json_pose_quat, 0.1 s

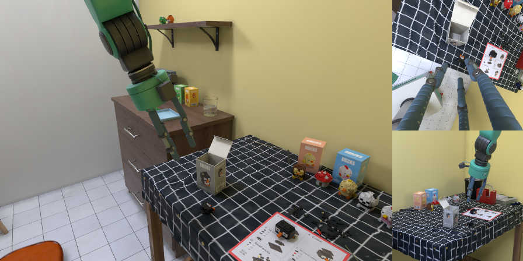R 512 355 187, 35 13 -93, 85 38 37, 53. Camera 658 -194 464, -17 91 -37, 98 18 -1
{"arm": {"position": [0.512, 0.355, 0.187], "rotation": [0.113, 0.538, 0.822, 0.151], "gripper": 0.053}}

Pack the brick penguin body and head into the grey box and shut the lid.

{"arm": {"position": [0.520, 0.342, 0.173], "rotation": [0.106, 0.505, 0.841, 0.160]}}
